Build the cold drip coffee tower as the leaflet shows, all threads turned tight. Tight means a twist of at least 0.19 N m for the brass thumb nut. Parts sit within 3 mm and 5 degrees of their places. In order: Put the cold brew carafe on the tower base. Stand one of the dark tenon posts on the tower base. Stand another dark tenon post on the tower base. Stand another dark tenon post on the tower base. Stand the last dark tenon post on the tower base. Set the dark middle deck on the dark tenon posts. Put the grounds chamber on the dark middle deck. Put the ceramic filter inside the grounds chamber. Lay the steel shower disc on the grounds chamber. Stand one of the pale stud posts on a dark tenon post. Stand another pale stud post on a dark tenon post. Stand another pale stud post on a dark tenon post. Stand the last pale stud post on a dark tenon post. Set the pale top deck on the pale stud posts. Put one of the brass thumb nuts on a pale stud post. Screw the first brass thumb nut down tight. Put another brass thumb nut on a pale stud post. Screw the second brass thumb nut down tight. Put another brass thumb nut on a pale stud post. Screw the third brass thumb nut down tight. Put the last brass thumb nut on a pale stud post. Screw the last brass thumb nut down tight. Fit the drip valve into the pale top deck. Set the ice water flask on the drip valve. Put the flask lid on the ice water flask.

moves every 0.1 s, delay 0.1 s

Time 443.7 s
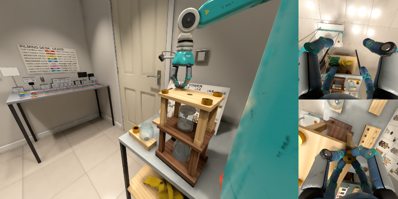C520 R533521352500600500597500525018t500487623i517500622m500518622r485500622e598445327 L404487200500600500402500482077t500545623i545500623m500454623r454500623e391460135 E450520

R501500500499559500500i459502462m501458463r540502462
R501500500499559500500i459502462m501458463r540502462
R501500499499559500500i459502462m501458463r540502462
R501500499499559500500i459502462m501458463r540502462
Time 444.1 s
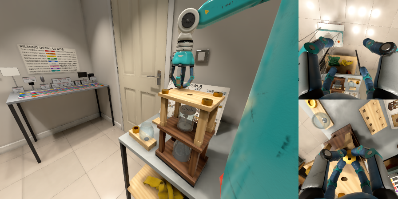C520 R533521352500600500582500442018t500487623i517500622m500518622r485500622e598444327 L404487200500600500402500482077t500545623i545500623m500454623r454500623e391460135 E450520

R501500499500559500500i459502462m501459463r540502462
R501500499500559500500i459502462m501459463r540502462
R501500499499559500500i459502462m501458463r540502462
R501500499499559500500i459502462m501458463r540502462e497495499
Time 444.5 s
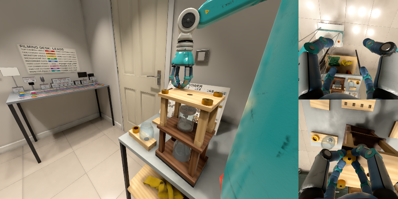C520 R533521352500600501508501400018t500487623i517500622m500518622r485500622e597444327 L404487200500600500402500482077t500545623i545500623m500454623r454500623e391460135 E450520

R501500499499559500500i459502462m501458463r540502462
R501500499499559500500t501530477i459502462m501458463r540502462
R501500499499559501500i459502462m502458463r540502462
R501500499499555501500i459502462m502458463r540502462
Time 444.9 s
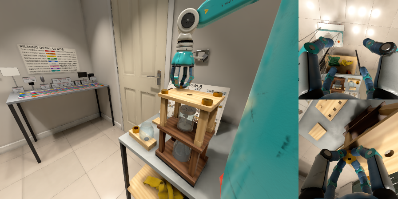C520 R533521352500600500429500430018t500487623i517500622m500518622r485500622e596441326 L404487200500600500402500482077t500545623i545500623m500454623r454500623e391460135 E450520

R501500499500534500500t501530477i459502462m502458463r540502462
R500500499500513500500t501530477i459502462m502458463r540502462
Rt501530477i459502462m502458463r540502462
Rt501530477i459502462m502458463r540502462
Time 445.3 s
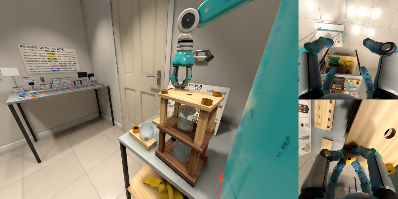C520 R533521352500600500406500465018t500487623i517500622m500518622r485500622e595439326 L404487200499600500402500482077t500545623i545500623m500454623r454500623e391460135 E450520

Rt500524484i465502474m502465474r533502474
Rt500509496i486501494m501486494r513501494
Rt500499500i501500500m500501500r499500500
Rt500498500i502500500m500502500r498500500
Rt500497500i503500500m500503500r498500500
Rt500497500i503500500m500503500r497500500
Rt500493500i506500500m500506500r493500500
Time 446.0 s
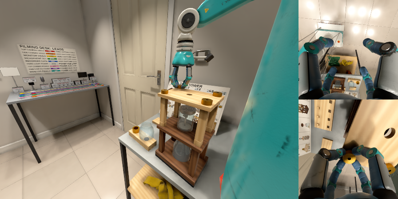C520 R533521352500600500406500465024t500483623i520500623m500521623r482500623e595440326 L404487200500600500402500482077t500545623i545500623m500454623r454500623e391460135 E450520

Ri504500500m500504500r494500500
Ri502500500m500501500r496500500
hold
R500498500500495500500
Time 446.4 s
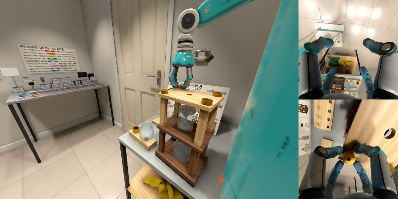C520 R533521352500600500406500465035t500477623i524500623m500525623r477500623e595440326 L404487200500600500402500482077t500545623i545500623m500454623r454500623e391460135 E450520

R501498500500475500500
R501499500500453500500
R500499499501442500500
R500499499501441500500
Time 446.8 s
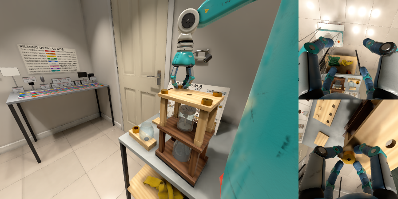C520 R533521352500600500425500434034t500476623i524500623m500524623r476500623e596441326 L404487200500600500402500482077t500545623i545500623m500454623r454500623e391460135 E450520

R501499500501440500500
R501499500501440500500
R500499500501440500500
R500499499501440500500
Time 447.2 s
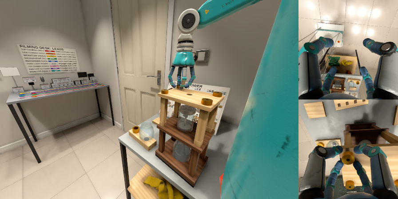C520 R533521352500600500503500400034t500476623i524500623m500524623r476500623e597442326 L404487200500600500402500482077t500545623i545500623m500454623r454500623e391460135 E450520

R500499500501440500500
R501499500501440500500
R501499500501440499500
R500499499501440500500
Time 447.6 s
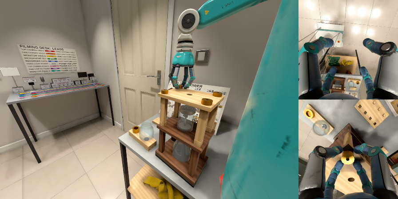C520 R533521352500600500580500439034t500476623i524500623m500524623r476500623e597444327 L404487200500600500402500482077t500545623i545500623m500454623r454500623e391460135 E450520

R500499499501439500500
R501499500501440500500
R501499500501440500500
R500499500500440500500
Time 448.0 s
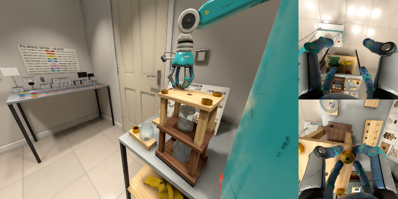C520 R533521352500600500597500524034t500476623i524500623m500524623r476500623e598444327 L404487200500600500402500482077t500545623i545500623m500454623r454500623e391460135 E450520

R500499500500440499500
R500499500501440500500
R501499499501440500500
R501498499501440500500
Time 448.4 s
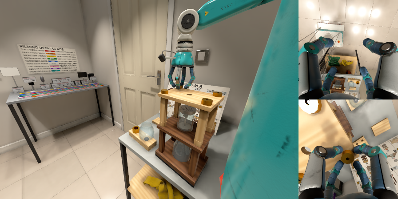C520 R533521352500600500543500590034t500476623i524500623m500524623r476500623e598445327 L404487200500600500402500482077t500545623i545500623m500454623r454500623e391460135 E450520

R500499499501440500500
R500499500501440500500
R500499500500439499500
R501499500500444499500
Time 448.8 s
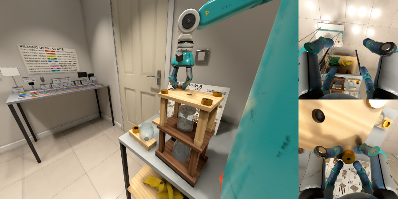C520 R533521352500600500457500590034t500476623i524500623m500524623r476500623e598445327 L404487200500600500402500482077t500545623i545500623m500454623r454500623e391460135 E450520

R501499500500464500500
hold
hold
hold
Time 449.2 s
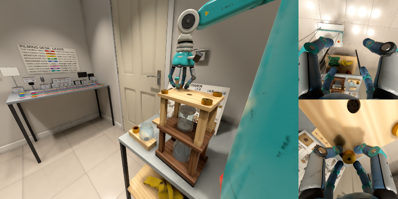C520 R533521352500600500416500555034t500476623i524500623m500524623r476500623e598446328 L404487200500600500402500482077t500545623i545500623m500454623r454500623e391460135 E450520

R500497499
R499495498
hold
hold
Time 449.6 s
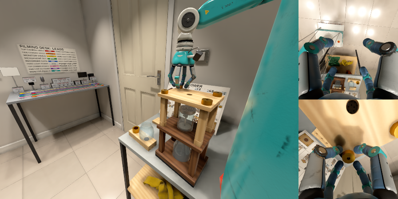C520 R533520351500600500417500555034t500476623i524500623m500524623r476500623e598445328 L404487200500600500402500482077t500545623i545500623m500454623r454500623e391460135 E450520

hold
Rt500505500i496500500m500496500r505500500
hold
Rt500505500i496500500r505500500
Rt500505500i496500500m500496500r505500500
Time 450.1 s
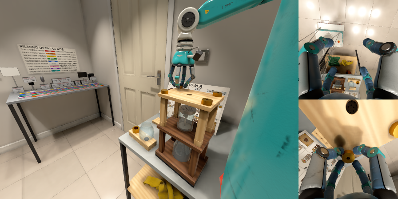C520 R533520351500600500417500555027t500480623i521500623m500521623r480500623e598445328 L404487200500600500402500482077t500545623i545500623m500454623r454500623e391460135 E450520

Rt500505500i496500500m500496500r505500500
Ri496500500m500496500r501500500
Rt500502499i499500500m500499500r502500499
Rt500514492i482500490m500481490r520500489
Rt500525483i468500476m500467476r535500474
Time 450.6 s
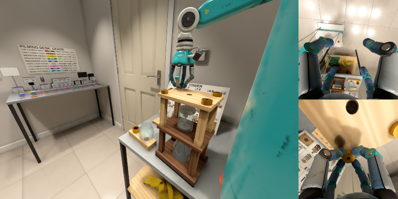C520 R533520351500600500417500555023t500483624i518500624m500519624r481500624e598445328 L404487200500600500402500482077t500545623i545500623m500454623r454500623e391460135 E450520

Ri468500476m500467476
R501498499500513500500i469500478r533500476
R501498499500536500500
R500498500500552500500
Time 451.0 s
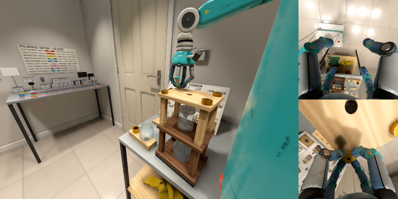C520 R533521351500600500421500561019t500485622i516500622m500517622r484500622e598445327 L404487200500600500402500482077t500545623i545500623m500454623r454500623e391460135 E450520

R500498500500558500500
R500498500500559501500
R501498499499559501500
R501498499499559500500
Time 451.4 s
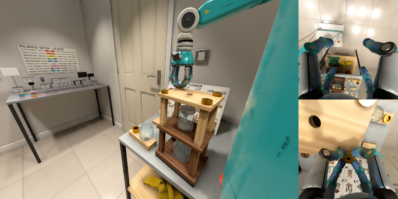C520 R533521351500600500490500599019t500485622i516500622m500517622r484500622e598445327 L404487200500600500402500482077t500545623i545500623m500454623r454500623e391460135 E450520

R501498500499559500500
R500498500500558500500
R500498500500559500500
R501498499500559500500
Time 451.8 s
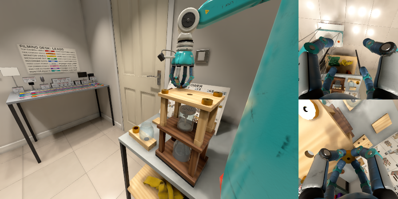C520 R533521351500600500569500572019t500485622i516500622m500517622r484500622e598445327 L404487200500600500402500482077t500545623i545500623m500454623r454500623e391460135 E450520

R501498499499559501500
R501498499499559501500
R501498499500559500500
R501498499499559500500
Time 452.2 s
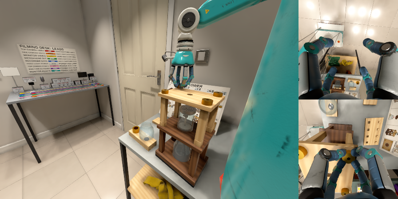C520 R533521351500600500600500494019t500485622i516500622m500517622r484500622e597443327 L404487200500600500402500482077t500545623i545500623m500454623r454500623e391460135 E450520

R500498499499558500500
R500498499499559500500
R500498499500559500500
R501498499500559500500
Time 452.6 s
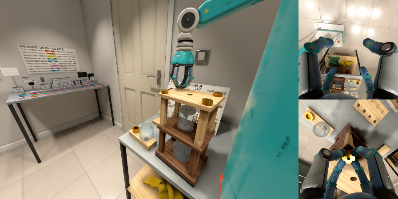C520 R533521351500600500559500419019t500485622i516500622m500517622r484500622e597443327 L404487200500600500402500482077t500545623i545500623m500454623r454500623e391460135 E450520

R501498499499559500500
R500498499499559501500
R500498499499559500500e500499500
R501498499499559500500
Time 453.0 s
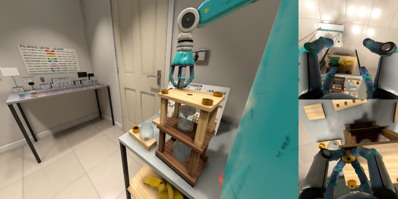C520 R533521351500600500476500403019t500485622i516500622m500517622r484500622e596441326 L404487200500600500402499482077t500545623i545500623m500454623r454500623e391460135 E450520

R501498499500559500500
R500498499500546500500
R500498499500523500500
Rt500523485
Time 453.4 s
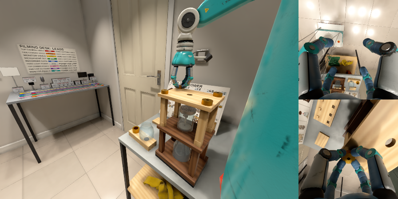C520 R533521351500600500414500449019t500485622i516500622m500517622r484500622e595440326 L404487200500600500402500482077t500545623i545500623m500454623r454500623e391460135 E450520

hold
hold
Rr532501477
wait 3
Rt500512493i483500491m500482490r518500490
Rt500501500i499500500m500499500r501500500
Rt500499500i501500500m500501500r499500500
Rt500498500i502500500m500503500r498500500
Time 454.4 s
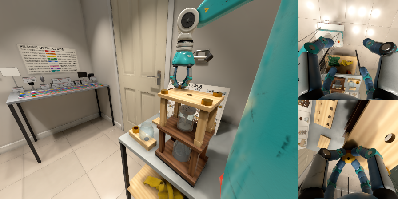C520 R533521351500600500411500454021t500484623i517500622m500518623r482500623e595440326 L404487200500600500402500482077t500545623i545500623m500454623r454500623e391460135 E450520

Rt500497499i503500499m500503499r497500499
Rt500494500i505500500m500505500r495500500
Rm500504501
Ri503500501m500502501
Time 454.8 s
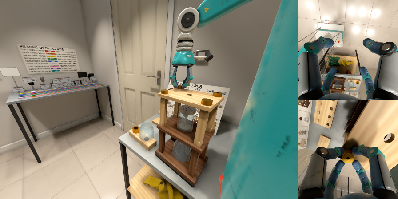C520 R533521351500600500411500454030t500479623i521500622m500522622r479500623e595439326 L404487200500600500402500482077t500545623i545500623m500454623r454500623e391460135 E450520

R500498499500487500500i502500501
R500498499500464500500
R501499500500448500500
R501499500501442500500
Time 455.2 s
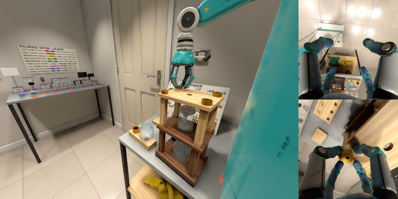C520 R533520351500600500432500427033t500477623i523500623m500524623r477500623e596440326 L404487200500600500402500482077t500545623i545500623m500454623r454500623e391460135 E450520

R501499500501441500500
R500499499501441500500
R500499500501441500500
R500499500501441500500
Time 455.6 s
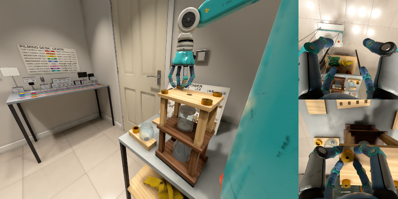C520 R533521351500600500512500401033t500477623i523500623m500523623r477500623e597442326 L404487200500600500402500482077t500545623i545500623m500454623r454500623e391460135 E450520

R501499500501442499500
R501498499501442499500
R500498499500441500500
R500499500500441500500
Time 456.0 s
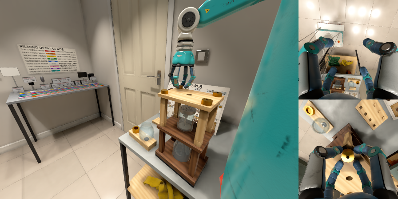C520 R533520351500600500584500445033t500477623i523500623m500523623r477500623e597443327 L404487200500600500402500482077t500545623i545500623m500454623r454500623e391460135 E450520

R500499500501442500500
R501499500501441500500
R501499500501441500500
R500499500501441500500
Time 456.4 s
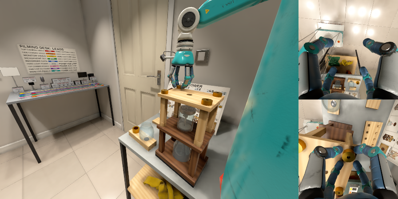C520 R533521351500600500596500529033t500477623i523500623m500523623r477500623e597444327 L404487200500600500402500482077t500545623i545500623m500454623r454500623e391460135 E450520

R500499499500441500500
R501499499500441500500
R501499500501441500500
R500498500501441500500
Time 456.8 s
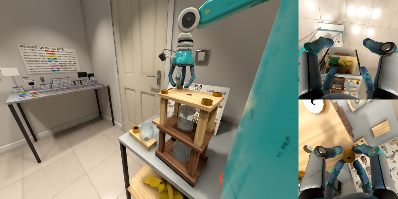C520 R533521351500600500540500592033t500477623i523500623m500523623r477500623e598444327 L404487200500600500402500482077t500545623i545500623m500454623r454500623e391460135 E450520

R500499499501441499500
R501499500501441499500
R501499500500441500500
R500498499500442500500
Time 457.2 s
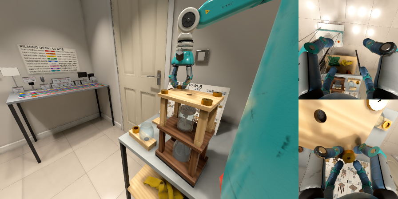C520 R533521351500600500455500589033t500477623i523500623m500523623r477500623e598445327 L404487200500600500402500482077t500545623i545500623m500454623r454500623e391460135 E450520

R500498499501455500500
R500499500501477500500
hold
hold
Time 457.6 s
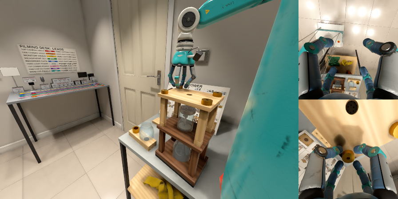C520 R533520351500600500416500555033t500477623i523500623m500523623r477500623e598445327 L404487200500600500402500482077t500545623i545500623m500454623r454500623e391460135 E450520

R501499499
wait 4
R501499500
hold
hold
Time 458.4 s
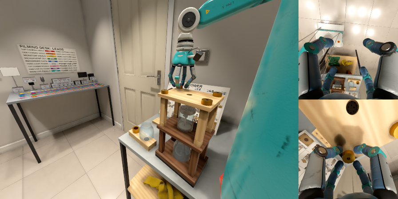C520 R533521351500600500417500555033t500477623i523500623m500523623r477500623e598445327 L404487200500600500402500482077t500545623i545500623m500454623r454500623e391460135 E450520

R500499500
hold
Rt500504500i496500500m500496500r504500500
Rt500505500i495500500m500495500r505500500
Rt500505500i495500500m500495500r505500500
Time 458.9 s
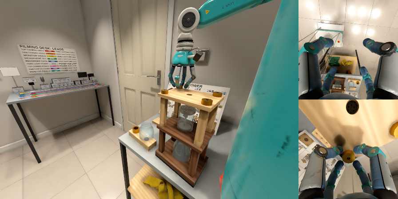C520 R533521351500600500417500555030t500478623i522500623m500522623r478500623e598445327 L404487200500600500402500482077t500545623i545500623m500454623r454500623e391460135 E450520

Rt500505500i495500500m500495500r506500500
Rt500505500i495500500m500495500r505500500
Rt500505500i495500500m500499500r501500500
Rt500507497i490500496m500489495r511500495
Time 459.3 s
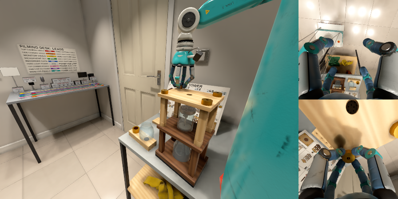C520 R533521351500600500417500555022t500483624i518500624m500519624r482500624e598445327 L404487200500600500402500482077t500545623i545500623m500454623r454500623e391460135 E450520

Rt500519488i473500482m500471481r529500481
Rt500528478i462500466m500460466r540500466
Rt500523484i468500475m500466475r534500475
R501499500500504500500i469500477r533500476
R501498500500524500500
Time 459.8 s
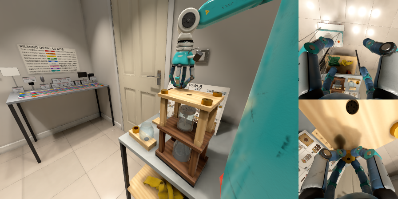C520 R533521351500600500417500555018t500485622i516500622m500517623r484500623e598445327 L404487200500600500402500482077t500545623i545500623m500454623r454500623e391460135 E450520

R500498499499546500500
R500498499499556500500
R500498500499558501500
R501498500500559501500
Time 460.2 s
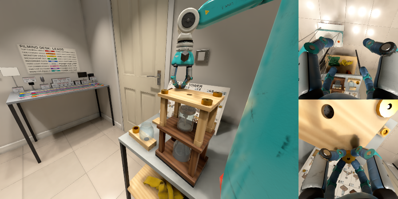C520 R533521351500600500459500591019t500485622i516500622m500517623r484500623e598445327 L404487200500600500402500482077t500545623i545500623m500454623r454500623e391460135 E450520

R501498500500560500500
R500499499499558500500
R500499499499559501500
R501498499499559500500
